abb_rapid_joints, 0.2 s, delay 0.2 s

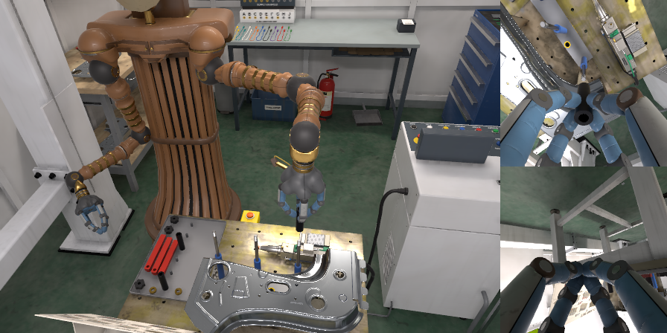R joints 12 -22 20 112 61 -79 -116, 467 -279 -6, 58 58 -58, -7 74 67, 6, tips 0 -14 178, 11 -2 179, 1 11 178, -11 -1 179. L joints 65 93 -81 69 89 -99 11, 721 636 426, 0 -1 -100, -99 -10 0, 18, tips 0 19 178, 19 1 178, 0 -18 178, -18 0 178. Torso joints 242. Base. Camera 1513 615 1233, -78 -12 -62, -12 99 -5
T_ROB_R: MoveAbsJ [12.4,-22.0,19.9,111.8,61.3,-78.9,-115.8], vmax, fine, tool0;
T_ROB_R: g_MoveTo 5.8;
T_ROB_R: Set_thumb [0.0,-14.1,178.0];
T_ROB_R: Set_index [11.3,-2.1,178.7];
T_ROB_R: Set_middle [0.9,11.2,178.1];
T_ROB_R: Set_ring [-10.6,-0.7,178.5];
T_ROB_L: MoveAbsJ [64.8,92.5,-81.1,69.3,89.4,-98.9,10.6], vmax, fine, tool0;
T_ROB_L: g_MoveTo 17.6;
T_ROB_L: Set_thumb [0.0,19.4,178.2];
T_ROB_L: Set_index [19.1,0.7,177.9];
T_ROB_L: Set_middle [0.3,-17.8,178.1];
T_ROB_L: Set_ring [-18.1,0.4,178.0];
Set_torso [242.4];
Set_base [0.0,0.0,0.0];

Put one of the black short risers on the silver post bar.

T_ROB_R: MoveAbsJ [12.4,-22.0,20.0,112.1,61.3,-79.1,-115.6], vmax, fine, tool0;
T_ROB_R: g_MoveTo 0.0;
T_ROB_R: Set_thumb [0.0,-11.5,176.8];
T_ROB_R: Set_index [7.2,-3.2,176.6];
T_ROB_R: Set_middle [0.7,7.7,176.5];
T_ROB_R: Set_ring [-6.2,0.0,176.6];
T_ROB_L: MoveAbsJ [64.9,90.6,-82.3,69.8,88.1,-97.0,10.7], vmax, fine, tool0;
T_ROB_L: g_MoveTo 2.7;
T_ROB_L: Set_thumb [0.0,9.0,172.4];
T_ROB_L: Set_index [2.2,1.4,168.9];
T_ROB_L: Set_middle [0.3,-1.0,168.5];
T_ROB_L: Set_ring [-1.0,-0.1,168.3];
Set_torso [240.6];
